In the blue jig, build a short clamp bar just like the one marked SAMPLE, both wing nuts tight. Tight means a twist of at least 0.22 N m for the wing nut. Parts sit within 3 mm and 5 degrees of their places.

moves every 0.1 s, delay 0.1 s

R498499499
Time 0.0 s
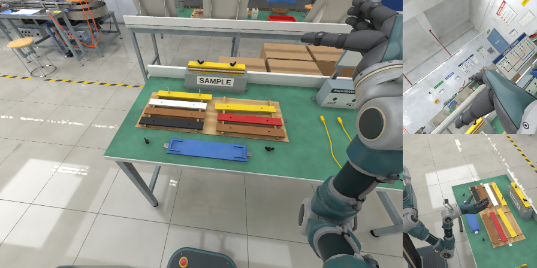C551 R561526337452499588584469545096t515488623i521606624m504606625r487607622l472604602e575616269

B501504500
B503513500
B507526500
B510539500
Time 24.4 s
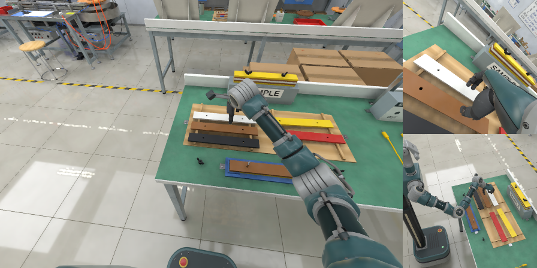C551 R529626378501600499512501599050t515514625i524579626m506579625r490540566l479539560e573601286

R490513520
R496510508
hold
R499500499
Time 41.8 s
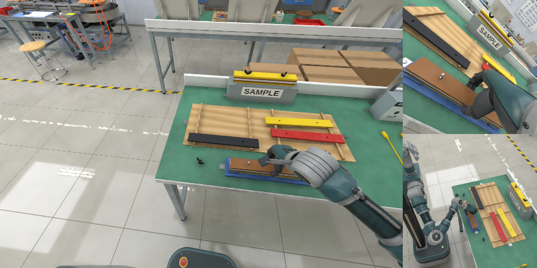C551 R563633318501600500512500599044t514517625i524576625m506576626r490543555l478542551e612595231

Rt500498500i500502500m500502500r500500505l501498505
Rr500499504l501499503
Rt501501500r500500506l500501504
Rl500499504
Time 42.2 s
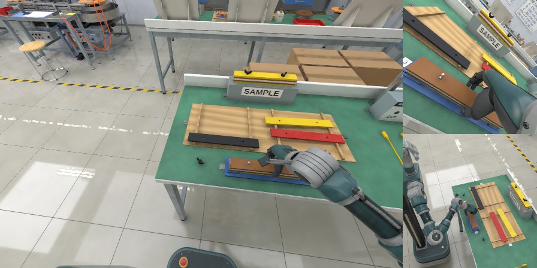C551 R563633318501600500512500599051t514513625i524579625m506579626r490541560l478540555e612595231

R498499500r500500504
R498499500500501499500l501499502
R499497499
R499489499500500500500r500500501
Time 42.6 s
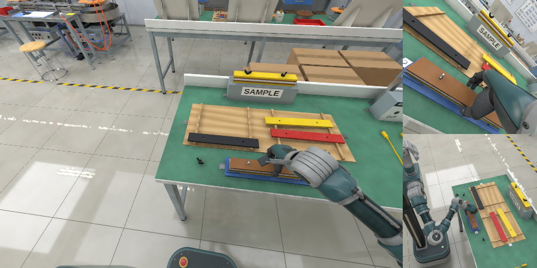C551 R562633319502600500512500599050t515514625i524579625m506579626r490540565l478539559e612596231

R501480502
R509474512
R518475523500499500500
R526485534
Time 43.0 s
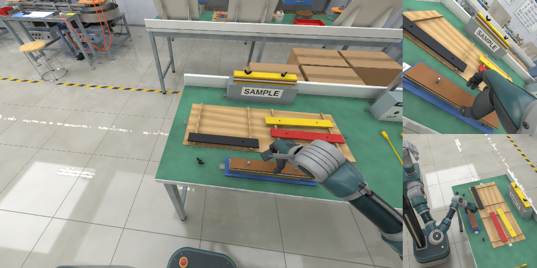C551 R564626320502600500512500599050t515514625i524579625m506579626r490540566l479539559e613594234

R530496539500499501500
R532502542
R533503542
R533503541501499499500
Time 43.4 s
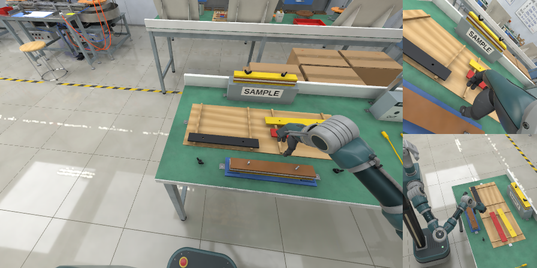C551 R576623336501600499511501599050t515514625i524579625m506579626r490540566l479539559e612593241

R533503541
R533503542
R532503542501499500500
R533503542
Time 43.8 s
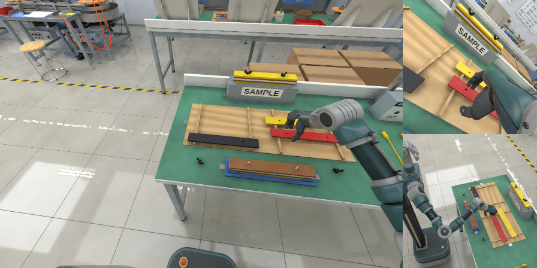C551 R590625353501600499510501599050t515514625i524579625m506579626r490540566l479539559e608594252

R533503541
R531504540501499499500
R528505537
R521509527
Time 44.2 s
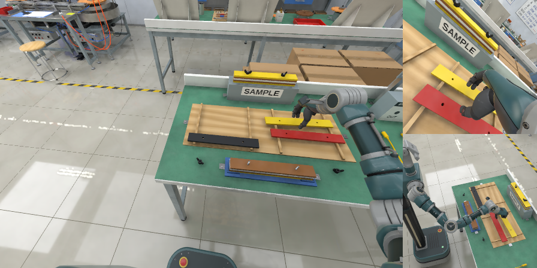C551 R604626370500600499508501600050t515514625i524579625m506579626r490540566l479539559e602592266

R513512515
R505509505
hold
hold
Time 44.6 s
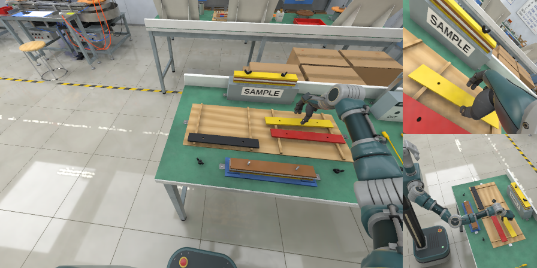C551 R610630378500600499508501600050t515514625i524579625m506579626r490540566l479539559e597589273

R499499499
hold
R500503499
R501510498
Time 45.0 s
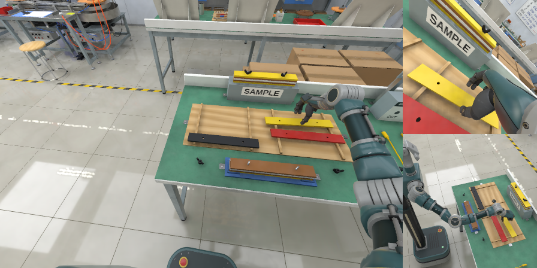C551 R611630378501600499508500600050t515514625i524579625m506579626r490540566l479539559e597590273

R501515497
R500515497
R499511498
R499505499501500499500
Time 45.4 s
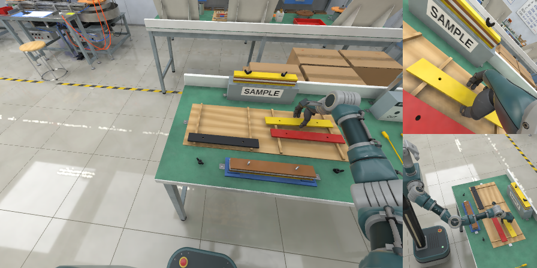C551 R611636378501600499508501600050t515514625i524579625m506579626r490540566l479539559e597591273

hold
hold
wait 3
R498498499
hold
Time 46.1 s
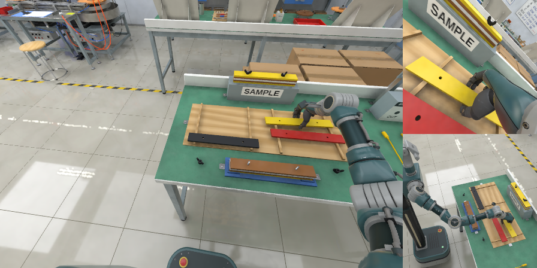C551 R611637378502600500508500600050t515514625i524579625m506579626r490540566l479539559e596592272

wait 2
Rt500506500i500494500m500494500
Rt500511500i500489500m500488500
Rt500512500i500488500m500487500
Rt500504499i500498500m500498499
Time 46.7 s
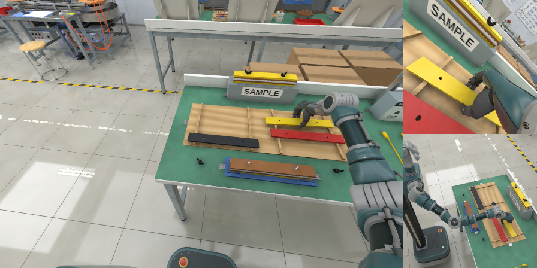C551 R611637378502600500508500600041t515518625i524574626m506574626r490540566l479539559e596592272

Rt501516496i499495498m500495496r500500498l500501498
Rt502528492i498491497m499490495r500500497l500500497
R498494498t503530492i498487497m499487496l501500497
R497485497i499485497m499485496r500500497l501501498
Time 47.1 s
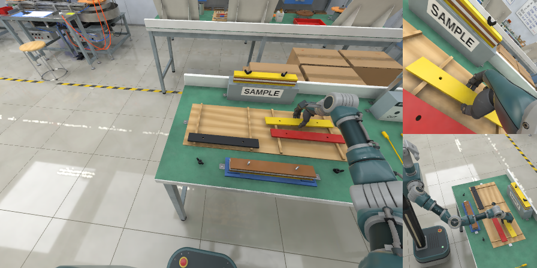C551 R611637378502600500508500600039t515520624i524574625m506574625r490540564l479539558e596592272

R491479489r500500497l501501498
R481479477500501500500m500485495l500500498e516500478
R472484466t502529492r500500497l500500498
R468487460
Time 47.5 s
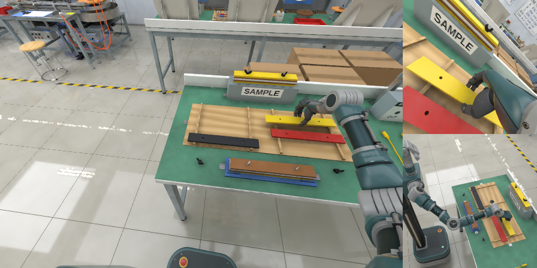C551 R608631373502600500509500600038t516520624i524573625m506573625r490540561l479540555e600592267

R466490459r500501497l500501498
R465490459499501501500
R465491459
R466491459499501500500r500501498l500501499
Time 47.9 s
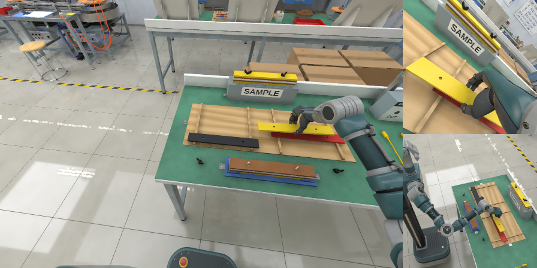C551 R594626357502600501510499600038t515520624i524573625m506573625r490541558l479541552e607594253

R466491458499501500500
R466490459
R466491459500501501500r499501499
R466493459
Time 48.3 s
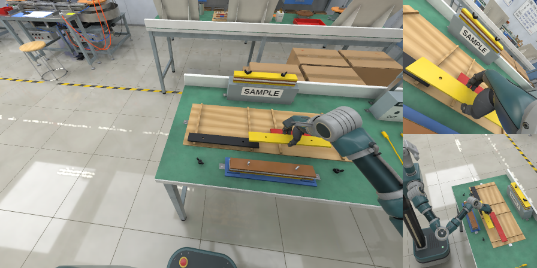C551 R581623341502600500511500599038t515520624i524573625m506573625r490542556l478542551e611593243

R467496459499501500500
R467498461
R472502468499501500500
R481507477
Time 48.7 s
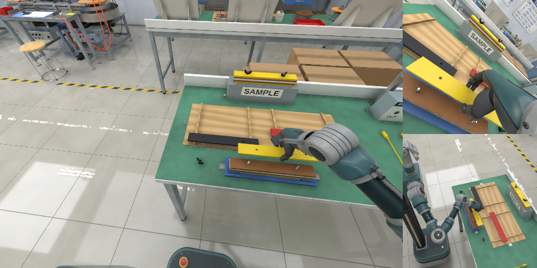C551 R567621325502600501512499599038t515520625i524573625m506573625r490543556l478542551e613592236

R489508487
hold
hold
hold
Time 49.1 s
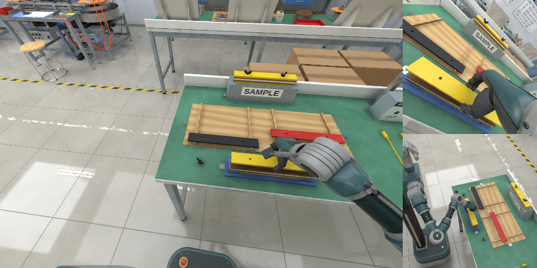C551 R562624318502600500513500599038t515520625i524573625m506573625r490543556l478542551e613593234

hold
R499502499
R500504499
R499505500497500500500
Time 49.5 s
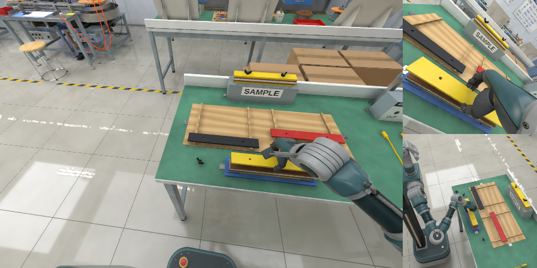C551 R562624318501600500513500599038t515520625i524573625m506573625r490543556l478542551e613593234

R499504500496500501500
R499502500502500500500
R500501498508500499500
R499501498505500499500
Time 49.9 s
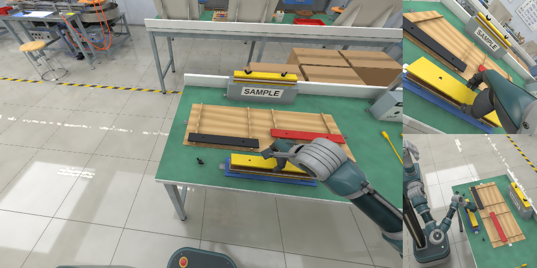C551 R563626318501600500513500599038t515520625i524573625m506573625r490543556l478542551e612594233

R499502499498500500500
hold
hold
R498499499
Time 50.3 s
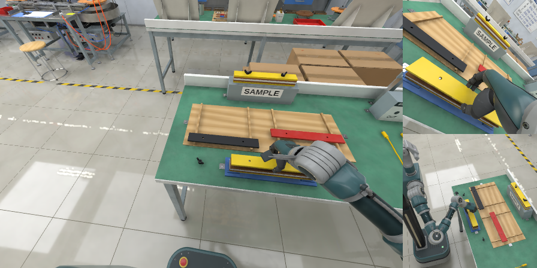C551 R563627318501600500513500599038t515520625i524573625m506573625r490543556l478542551e613594232

hold
hold
R499504499
R499509498499500500500
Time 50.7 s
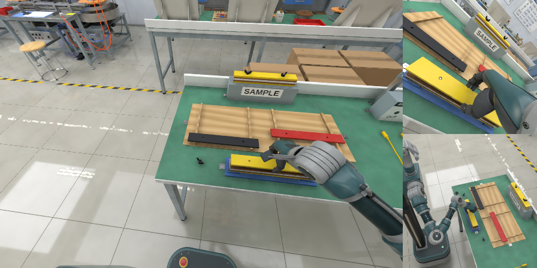C551 R562627318501600500513500599038t515520625i524573625m506573625r490543556l478542551e612594233

R498509499497500500500
R498505500496500500500
R499502499502500500500
R501501498508500499500e506492485
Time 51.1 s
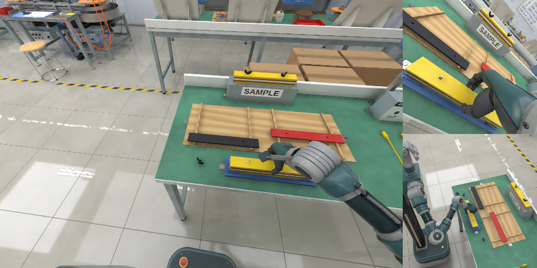C551 R562630318501600497513503599038t515520625i524573625m506573625r490543556l478542551e612596233

R500501498505500499500
R499499499499500500500
R498499500
R499499500498500500500
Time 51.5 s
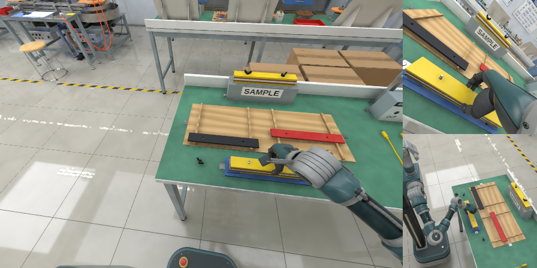C551 R563631318501600501513499599038t515520625i524573625m507573625r490543556l478542551e613594231

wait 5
R499500499
hold
hold
Rt502523495i498489498m500489497
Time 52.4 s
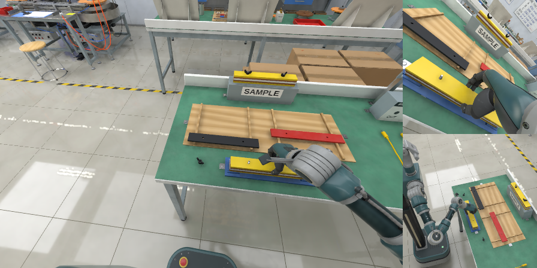C551 R563631318501600500513500599040t515519625i524573625m507573625r490543556l478542551e612594232

Rt501508499i499496499m500496499
Rt500499500i500501500m500501500
R499499499t500499500m500501500
Rt500499500i500502500m500502500
Rt500498500i500502500m500502500
Rt500496500i500504500m500504500
Ri500503500m500503500
Rt500499500i500501500m500501500r500500503l500499502
Rr500499504l501498505
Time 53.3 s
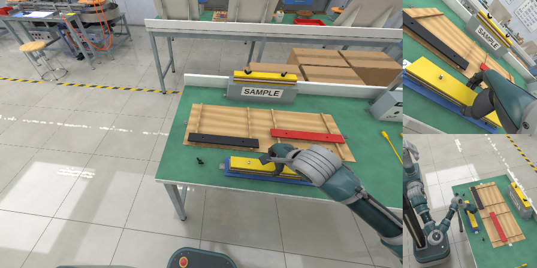C551 R563631318501600500513500599049t515514625i524578625m507578626r490543556l478542551e612594232

Rt500502500r500498507l500499504
Rr500499504
R498499500500500499500r500501503l500500502
Rr500500502
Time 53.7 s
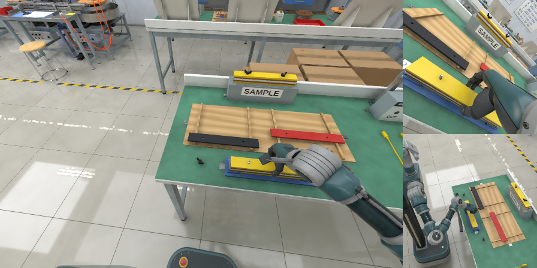C551 R563631318501600500513500599047t515515625i524578625m507578626r490541562l478540556e612594232

R498497499r500500502
R499490499l500500502
R498481499r500500502
R490472501500502500500
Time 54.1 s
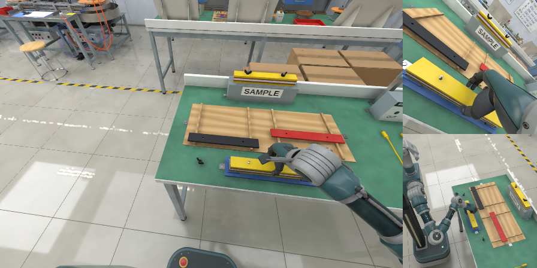C551 R562629318502600500513500599047t515516625i524578625m507578626r490541564l478540558e612594232

R479470502500504500500r500499501l501500501
R464479505500506500500
R453492506500508500500l501499500
R447499507500509500500l500499500
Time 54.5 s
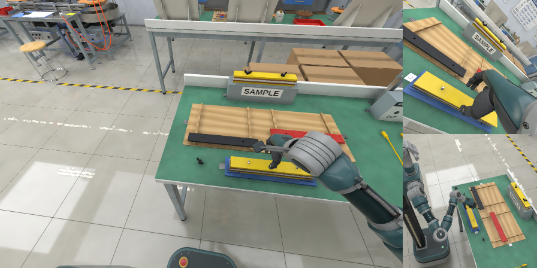C551 R555619319502600500518500598047t515516625i524578625m507578626r490540566l479540559e608599243

R447500507500510499500
R449500506500510499500
R450500505500509500500e464500546
R452501505500508500500e486466554
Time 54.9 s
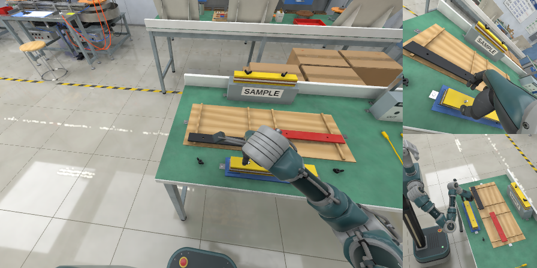C551 R534619322502600500532500595047t515516625i524578625m507578626r490540566l478539559e589610263

R455501506500508500500e494443560
R457502506500509500500e485442557
R454505505500509500500e470453550
R454512505500510500500e461471538
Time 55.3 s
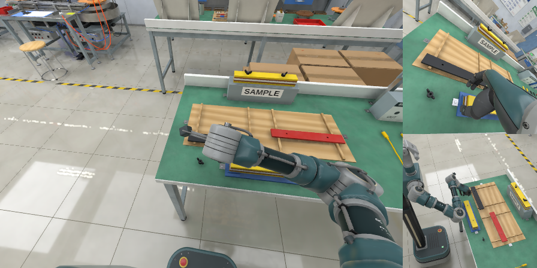C551 R515620325502600500543499590047t515516625i524578625m507578626r490540566l478539559e582592286

R460523504500511501500e461491523
R471528503500509501500e470499513
R483526501500506501500e483497508
R492517501500503501500e492495505
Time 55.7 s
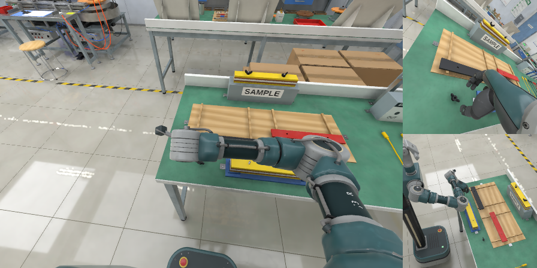C551 R500628327501600500555499584047t515516625i524578625m507578626r490540566l478539559e567586298

R497508500e497497502
R498502499500500500500e499499501
hold
hold
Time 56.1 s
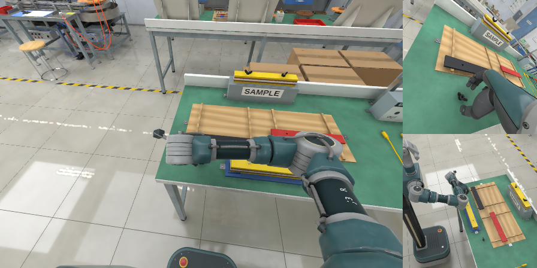C551 R497633327501600500557500582047t515516625i524578625m507578626r490540566l478539559e565584299

R499503500t500505500i500495500m499494500e501498500
R499507500500500501500e501496501
R499510500t500505500i500495500m500494500e501495502
R500509500t500505500i500495500m500494500e500495502
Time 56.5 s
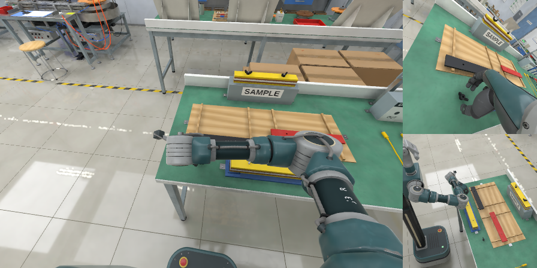C551 R497634327500600500557500582040t515519625i524574625m506573626r490540566l478539559e565583299

R499508500t499505500i500495500
R499508500t500503499i499498499m500498499
R499509499t500510498i499495499m500495498r500500498l501500499
R499508499t500501500i500499500m501500500r500501500l501500500
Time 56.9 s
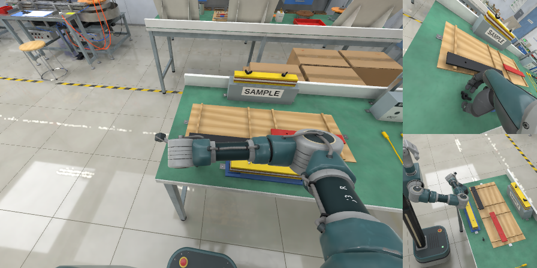C551 R497638327500600500557500582029t515524625i524569625m506568625r490540566l478539559e565583300

Rm500501501r500500501
Rr500500501l500500501
Rt500499500
hold
Rt500504500i500498500m500497500
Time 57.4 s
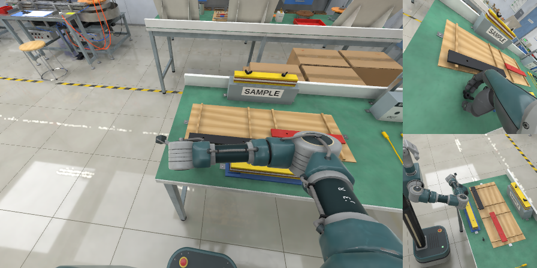C551 R497640327500600500557500582026t515526624i524567625m506568626r490540566l479539560e565584299

Rt500505500i500496500m500494500
Rt500505500i500496500
Rt500505500i500495500m500494500
Rt500504500i500495500m500494500
Rt500504500i500495500m500494500
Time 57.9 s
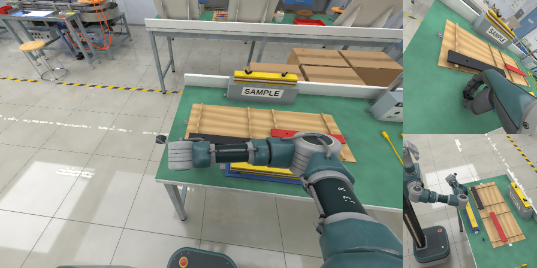C551 R497640327500600500557500582016t515532624i524563625m506562626r490540566l479539560e565584299

Rt500504500i500495500m500494500
Rt499500500i500495500m500499499
Rt500506498i499498499m500497498
Rt501512496i499497498m500495497r500500497l500500498
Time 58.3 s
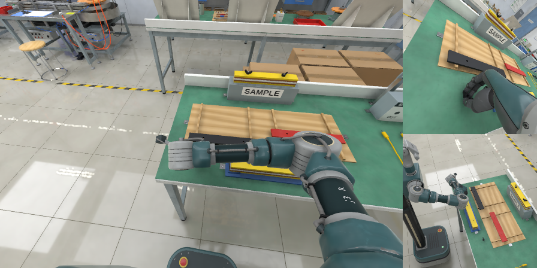C551 R497640327500600500557500582009t515533625i524558626m506556626r490540566l479539560e565584299

R499499500t502514495i499497498m500494497l501500497
R500490499t501510497m500495498r500500497
R501479499500499500500i499495498m499495498r500500497l501501497e503481506
R503473499501493500500r500500497e510469507
